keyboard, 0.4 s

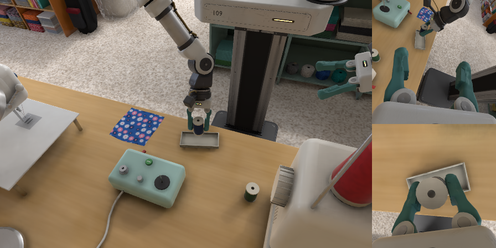R 1 584 499, -8 86 -51, -99 -1 13, 33. L 286 365 433, -87 42 28, 24 -14 96, 72. Camera 665, -5 75 66, 100 7 0

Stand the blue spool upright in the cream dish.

R> d2 f3 w4 q1 x10
